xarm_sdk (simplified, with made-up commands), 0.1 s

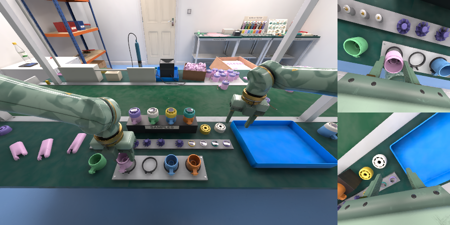R 568 -298 94, -1 0 -100, -34 -94 0, 66. L 421 160 69, 0 -1 -100, 0 -100 1, 49. Base. Head 0 42. Camera 232 0 455, 74 0 -67, 0 -100 0
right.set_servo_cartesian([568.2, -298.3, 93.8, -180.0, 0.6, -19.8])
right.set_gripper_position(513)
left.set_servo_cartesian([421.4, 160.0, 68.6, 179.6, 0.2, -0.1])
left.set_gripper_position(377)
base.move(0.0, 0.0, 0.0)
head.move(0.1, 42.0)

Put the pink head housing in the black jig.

right.set_servo_cartesian([568.0, -298.0, 93.7, -180.0, 0.5, -19.9])
left.set_servo_cartesian([421.7, 159.5, 65.9, 179.6, 0.2, -0.4])
left.set_gripper_position(308)
base.move(-0.1, 0.0, 0.0)
head.move(0.2, 42.0)
